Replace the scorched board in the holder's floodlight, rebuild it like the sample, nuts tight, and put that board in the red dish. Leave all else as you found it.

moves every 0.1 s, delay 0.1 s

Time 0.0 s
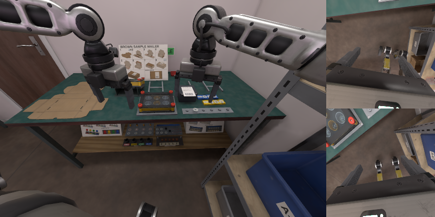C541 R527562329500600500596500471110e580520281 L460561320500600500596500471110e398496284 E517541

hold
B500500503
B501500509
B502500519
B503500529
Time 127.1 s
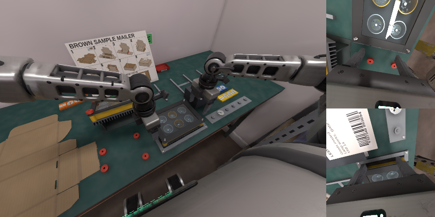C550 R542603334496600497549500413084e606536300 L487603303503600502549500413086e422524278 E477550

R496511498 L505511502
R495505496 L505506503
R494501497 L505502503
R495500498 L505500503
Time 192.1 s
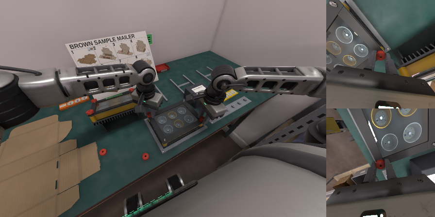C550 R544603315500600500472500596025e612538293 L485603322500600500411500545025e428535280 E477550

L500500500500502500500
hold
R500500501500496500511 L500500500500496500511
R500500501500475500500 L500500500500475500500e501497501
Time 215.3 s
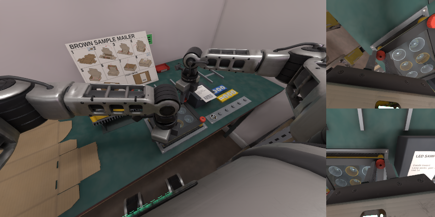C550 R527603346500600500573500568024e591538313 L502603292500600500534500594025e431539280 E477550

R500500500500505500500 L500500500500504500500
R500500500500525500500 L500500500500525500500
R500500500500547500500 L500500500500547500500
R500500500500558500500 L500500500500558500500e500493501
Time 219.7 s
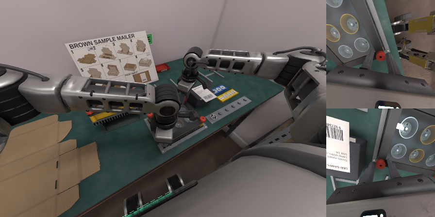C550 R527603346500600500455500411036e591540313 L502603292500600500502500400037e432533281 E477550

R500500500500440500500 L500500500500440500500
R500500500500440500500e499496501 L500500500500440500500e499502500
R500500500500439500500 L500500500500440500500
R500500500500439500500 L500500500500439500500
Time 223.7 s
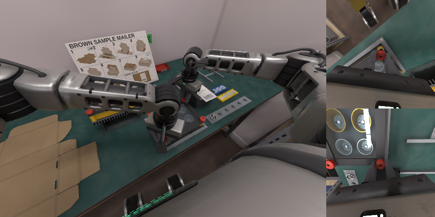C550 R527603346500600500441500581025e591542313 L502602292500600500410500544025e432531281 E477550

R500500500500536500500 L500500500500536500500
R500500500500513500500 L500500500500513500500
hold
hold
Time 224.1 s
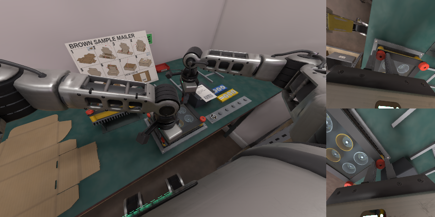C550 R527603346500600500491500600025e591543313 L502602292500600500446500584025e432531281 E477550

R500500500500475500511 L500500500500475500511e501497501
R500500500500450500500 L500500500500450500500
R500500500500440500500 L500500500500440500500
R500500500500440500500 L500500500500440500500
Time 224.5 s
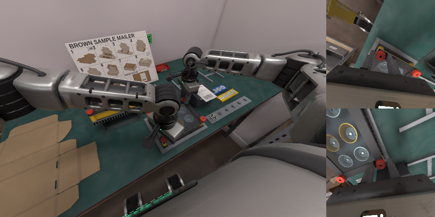C550 R527603346500600500468500595036e591542313 L502603292500600500427500569036e432531281 E477550

R500500500500440500500 L500500500500440500500e500500500
R500500500500440500500 L500500500500439500500
R500500500500440500500 L500500500500439500500
R500500500500439500500 L500500500500440500500e500503500
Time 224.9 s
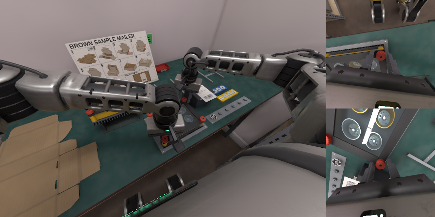C550 R527603346500600500403500524036e591542313 L502603292500600500403500475036e432532281 E477550

R500500500500439500500 L500500500500440500500
R500500500500440500500e500495501 L500500500500440500500e500501500
R500500500500440500500 L500500500500440500500
R500500500500440500500 L500500500500439500500
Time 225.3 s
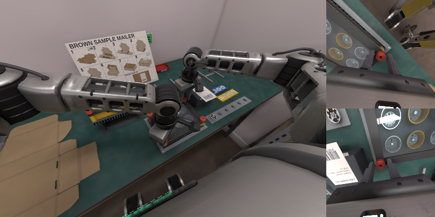C550 R527603345500600500421500439036e591541313 L502603292500600500458500409036e432533281 E477550

R500500500500439500500 L500500500500439500500e500502500
R500500500500439500500 L500500500500440500500
R500500500500440500500 L500500500500440500500
R500500500500440500500 L500500500500439499500e497504499
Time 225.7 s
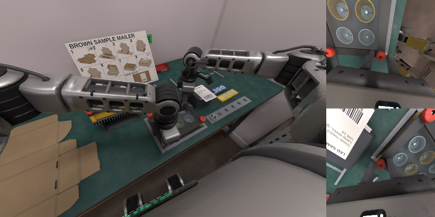C550 R527603346500600500488500401036e591540313 L502603292499600500535500406036e432534281 E477550

R500500500500440500500 L500500500500439499500
R500500500500440500500 L500500499500440500500e500501500
R500500500500439500500 L500501500500440500500
R500499500500439500500 L500500500500440500500
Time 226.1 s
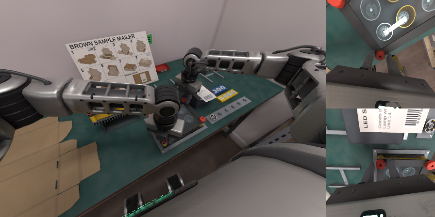C550 R527603346500600500577500436036e591540313 L502603292500600500598500480036e432536281 E477550

R500500500500440500500e499496501 L500500500499440500500
R500501500500440500500 L500500500500440500500
R500500500500440500500 L500500500500439500500e498504499
R500500500500443499500 L500500500500443500500
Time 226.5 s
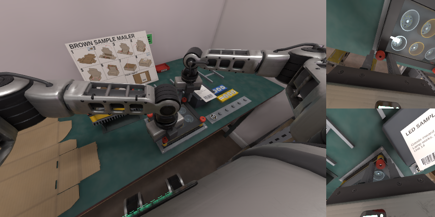C550 R527603346500600500598500520036e591539313 L502603292500600500577500563036e432538280 E477550

R500500500500464499500 L500500500500464500500
R500500500500487500483 L500500500500487500483
hold
hold
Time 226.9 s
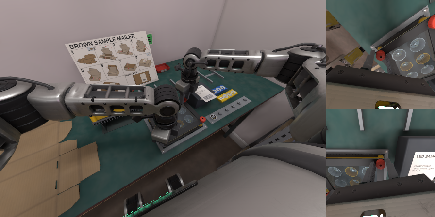C550 R527603345501600500573500568031e591538313 L502603292500600500533500594033e431540280 E477550

hold
R500499500500504500500 L500500500501505500500
R500500500500525500500 L500500500501525500500
R500500500500547500500 L500500500500547500500e500493501
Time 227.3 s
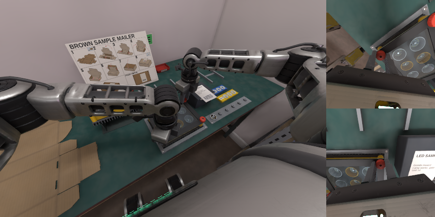C550 R527603345500600500577500563025e591538313 L502603292500600500539500592025e431540280 E477550

R500500500500558500500 L500500500500558500500
R500500500500560500500e501498500 L500500500500560500500
R500500500500561500500 L500500500500561500500
R500500500500561500500 L500500501500561500500e502493501
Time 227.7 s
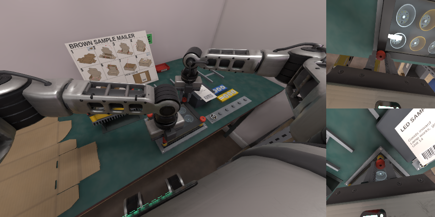C550 R527603346500600500599500484025e591538313 L502602292500600500595500531025e431537281 E477550

R500500500500560500500 L500500501500560500500
R500500500500560500500 L501500501500560500500
R500500500500561500500 L501500501500560500500
R500500500500561500500 L501500500500560500500
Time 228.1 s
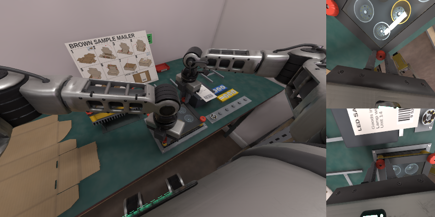C550 R527603346500600500549500413025e591539313 L502603292500600500584500445025e432535281 E477550

R500500500500560500500 L501500500500561500500e500496500
R500500500500560500500 L501500500500561500500
R500500500500560500500 L501500500500560500500
R500500500500560500500 L501500500500560500500
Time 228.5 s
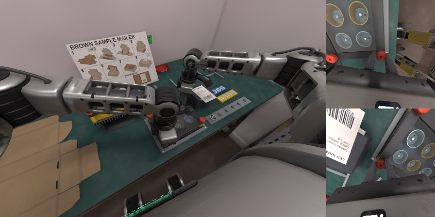C550 R527604346500600500462500407025e591541313 L502604292500600500510500400025e432535281 E477550

R500500500500561500500 L501500500500561500500e503496501
R500500500500561500500e501501500 L501500500500561500500
R500500500500560500500 L501500500500561500500
R500500500500560500500 L501500499500560500500
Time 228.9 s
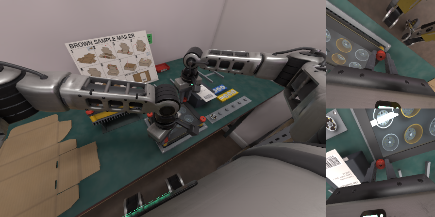C550 R527603346500600500404500472025e591541313 L502603292500600500428500430025e432532281 E477550

R500500500500561500500 L501500499500560500500e501495501
R500500500500561500500 L501500499500561500500
R500500500500560500500e500499500 L501500499500561500500
R500500500500560500500 L501500499500560500500
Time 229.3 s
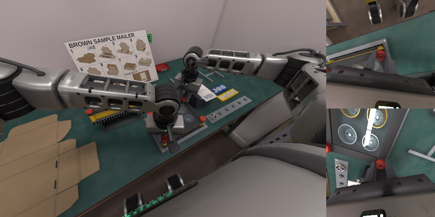C550 R527602345500600500418500557025e591542313 L502602292500600500401500512025e432530281 E477550

R500500500500561500500 L500500499500560500500
R500500500500557500500 L500500499500557500500
R500500500500535500500 L500500499500536500500
R500500500500513500500 L500500500500513500500
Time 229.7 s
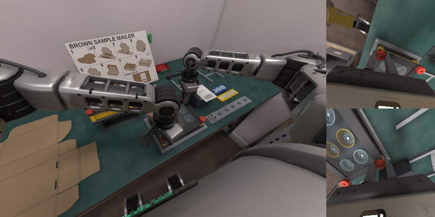C550 R527603345500600500487500599025e591543312 L502603292500600500442500582025e432531281 E477550

hold
hold
R500500500500475500511 L500500500500475500511e500498500
R500500500500450500500 L500500500500450500500
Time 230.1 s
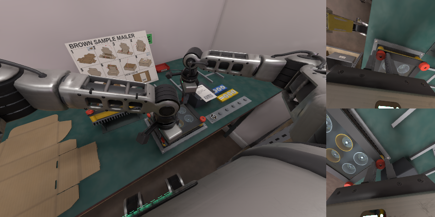C550 R527603346500600500488500599026e591543313 L502603292500600500443500582025e432531281 E477550

R500500500500440500500 L500500500500440500500
R500500500500440500500 L500500500500440500500e500502500
R500500500500440500500 L500500500500440500500
R500500500500440500500 L500500500500440500500
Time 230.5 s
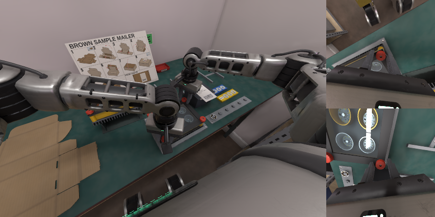C550 R527603346500600500416500554036e591542313 L502603292500600500400500509036e432532281 E477550

R500500500500439500500 L500500500500439500500e500501500
R500499500500439500500 L500500500500439500500
R500499500500440500500e500495501 L500500500500440500500
R500500500500440500500 L500500500499440500500e500501500
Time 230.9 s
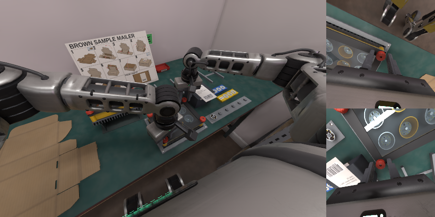C550 R527603346500600500405500468036e591542313 L502603292500600501431500428036e432532281 E477550

R500500500500440500500 L499500500499439500500
R500500500500440500500 L500500500500439500500
R500500500500439500500 L500500500500440500500
R500500500500439500500 L500500500500440500500e500501500
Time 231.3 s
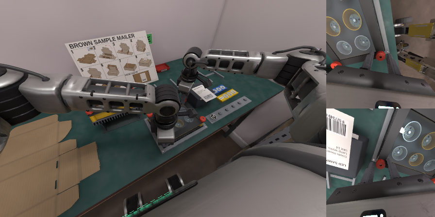C550 R527603346500600500455500411036e591540313 L502603292500600500503500400036e432534281 E477550

R500500500500440500500 L500500500500440500500
R500500500500440500500e501496500 L500500500500440500500
R500500500500440500500 L500500500500439500500
R500500500500440500500 L500500500500439500500
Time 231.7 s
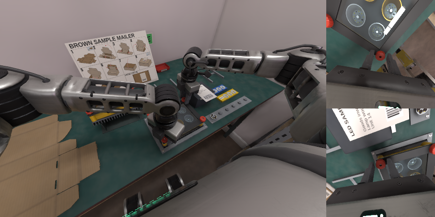C550 R527603346500600500552500414036e591540313 L502603292500600500586500448036e432535281 E477550

R500501500499439500500 L500500500500440500500e500502500
R500500500499439500500 L500500500500440500500
R500500500500440500500e499496501 L500500500500440500500
R500499500500440500500 L500500500500439499500
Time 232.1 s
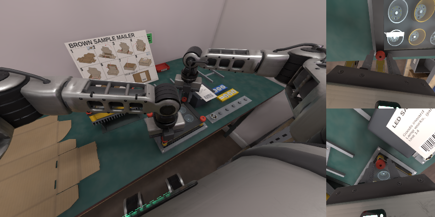C550 R527602346500600499597500476036e591539313 L502602292500600500597500524036e432535281 E477550

R500500500500440500500 L500500500500439500500
R500501500500444500500 L500500500500444500500
R500500500500464500500 L500500500500465500500
R500500500500487500479 L500500500500487500479
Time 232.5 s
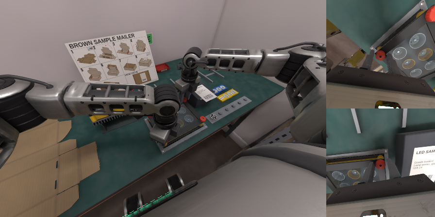C550 R527603346500600500577500564036e591538313 L502603292500600500537500593036e431539280 E477550

R500500500500498500500
hold
hold
R500500500500504500500 L500500500500504500500
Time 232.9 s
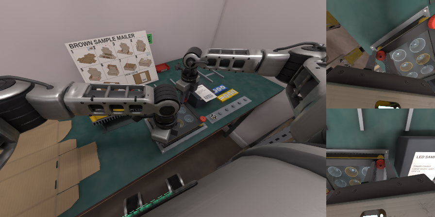C550 R527603346500600500573500568025e591538313 L502603292500600500533500594025e431539280 E477550

R500500500500525500500 L500500500500525500500e501494501
R500500500500548500500 L500500500500547500500
R500500500500558500500e500499500 L500500500500558500500
R500500500500560500500 L500500500500560500500
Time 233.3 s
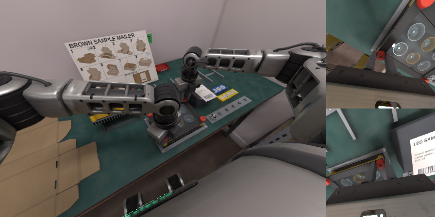C550 R527602346500600500596500528025e591538313 L502602292500600500572500570025e431537280 E477550

R500500500500560500500 L501500500500561500500
R500500500500560500500 L501500500500561500500
R500500500500561500500 L501500500500560500500e502494501
R500500500500561500500 L501500500500560500500
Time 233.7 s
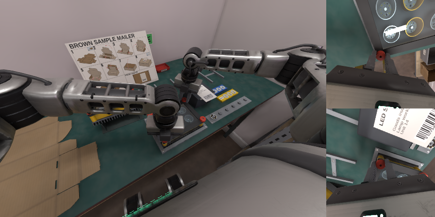C550 R527603346500600500582500443025e591539313 L502603292500600500599500487025e432536281 E477550

R500500500500560500500 L501500500500561500500
R499500500500560500500e500500500 L501500500500561500500
R499500500500560500500 L501500500500560500500
R499500500500561500500 L501500500500560500500e502494501
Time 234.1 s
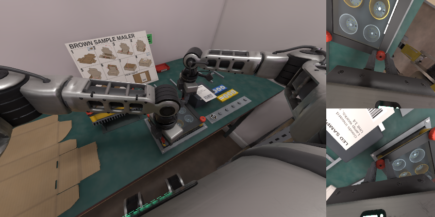C550 R527603346500600500506500400025e591540313 L502603292500600500552500415025e432535281 E477550

R499500500500561500500e500501500 L501500500500561500500
R500500500500560500500 L501500500500561500500
R500500500500560500500 L501500500500561500500
R500500500500561500500 L501500500500560500500
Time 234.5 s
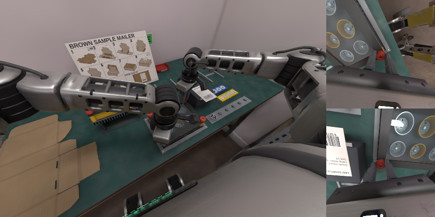C550 R527603345500600500434500425025e591540313 L502603292500600500476500403025e432532281 E477550

R500500500500561500500 L501500500500560500500
R500500500500560500500 L501500500500560500500
R500500500500560500500e500500500 L501500500500561500500e501496501
R500500500500560500500 L501500500500561500500
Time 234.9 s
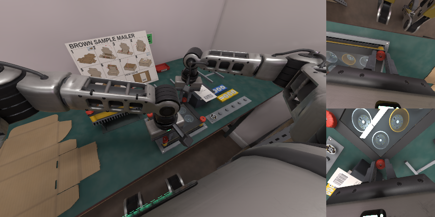C550 R527603345500600500401500516025e591542313 L502603292500600500405500467025e432532281 E477550

R500500500500561500500 L501500500500561500500
R500500500500561500500 L500500500500561500500
R500500500500562500500 L501500500500562500500e501496501
R500500500500558500500 L500500500500557500500
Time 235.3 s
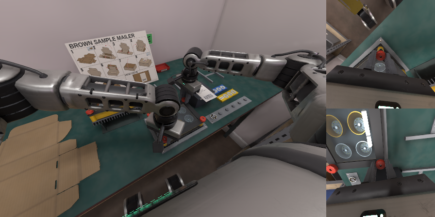C550 R527603345500600500450500586025e591543313 L502603292500600500415500553025e432531281 E477550

R501500500500537500500 L500500499500537500500
R501500500500515500500 L500500499500515500500
hold
L500500500500502500500
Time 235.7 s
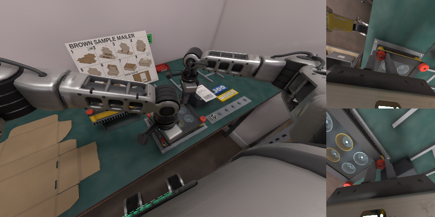C550 R527603346500600500490500600025e591543312 L502603292500600500445500583025e433530281 E477550

hold
hold
R500500500500477500511 L500500500500477500511
R500500500500452500500e500495501 L500500500500452500500
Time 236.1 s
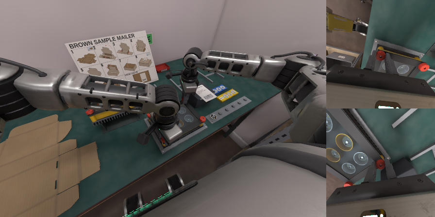C550 R527603346500600500487500599025e591543312 L502603292500600500443500582025e433530281 E477550

R500500500500441500500 L500500500500441500500
R500500500500441500500 L500500500500441500500e500500500
R500500500500441500500 L500500500500441500500
R500500501500445500500 L500500500500444500500
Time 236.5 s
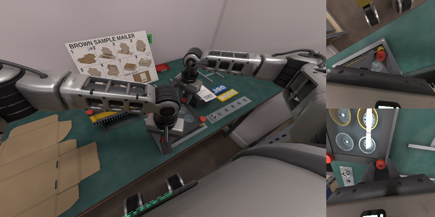C550 R527603345500600500417500555036e591542313 L502603292500600500400500510036e432532281 E477550

R500500500500465500500 L500500500500465500500
R499500500500487500479 L500500500500487500479
hold
R500500500
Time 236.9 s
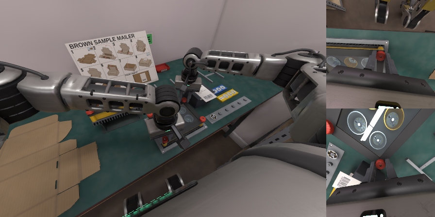C550 R527603346500600500401500516025e591542313 L502603292500600500405500468025e432532281 E477550

hold
R500500500500504500500 L500500500500504500500
R500500500500524500500 L500500500500525500500
R500500500500547500500 L500500500500548500500e501495501
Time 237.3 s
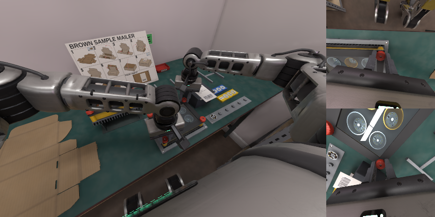C550 R527603346500600500402500521025e591542313 L502603292500600500404500473025e432532281 E477550

R500500500500559500500e500500500 L500500500500559500500
R500500500500561500500 L500500500500561500500
R500500500500561500500 L500500500500561500500
R500500500500558500500 L501501500500558500500
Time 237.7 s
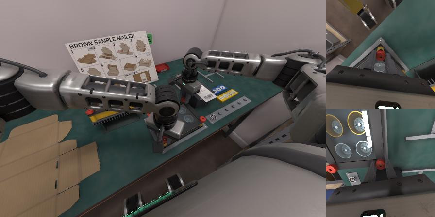C550 R527603345500600500449500586026e591542313 L502603292500600500415500553026e433531281 E477550

R500500500500537500500 L501500500500537500500
hold
R500500500500504500500
hold
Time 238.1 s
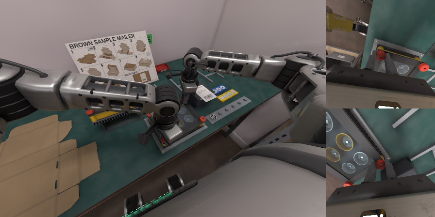C550 R527603345500600500489500599025e591543312 L502603292500600500445500583025e433531281 E477550

hold
R501500500500502500511 L500500499500502500511
hold
R500500500 L500500500500501500500
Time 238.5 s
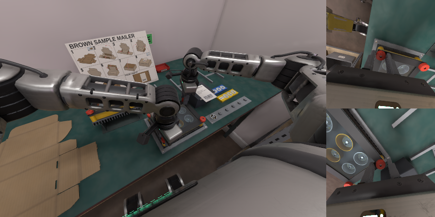C550 R527603346500600500491500600036e591543312 L502603292500600500445500584030e433531281 E477550

R499500500500500500500
hold
R500496500 L500496500
R500490500 L500490500
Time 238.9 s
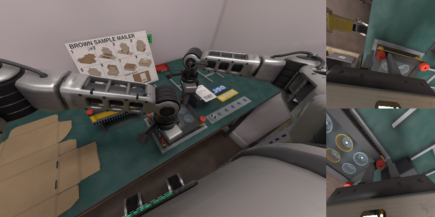C550 R527603346500600500491500600036e591543312 L502603292500600500446500584036e433531281 E477550

R500482500500497500500 L500481500
R503478499500493500500 L499475499500500500507
R516479493500485500500 L493473495
R530483485500475500503 L486473490500500500515e483481494
